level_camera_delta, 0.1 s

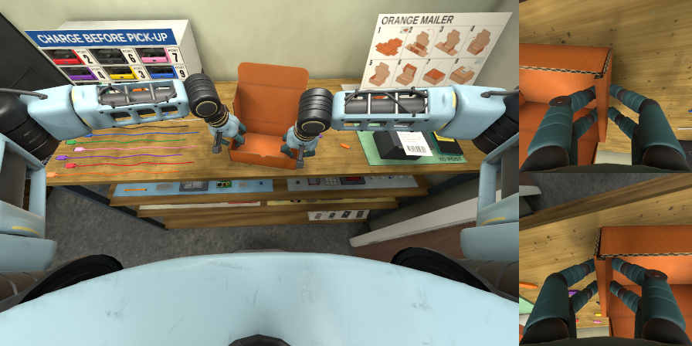R 121 460 338, 4 96 28, -99 -1 17, 11, tips 18 -14 129, 19 14 129, -19 11 128, -19 -14 129. L -84 460 380, 17 95 26, -98 13 17, 3, tips 19 10 130, 19 -10 130, -19 -11 130, -19 9 130. Base. Camera 1351, 0 88 48, 100 0 0

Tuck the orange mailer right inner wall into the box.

R502504499499500500489t500510496i500480492m500481490r500519492 L500504500500500500497t500481490i499525486m499531480r499471481 B500500500
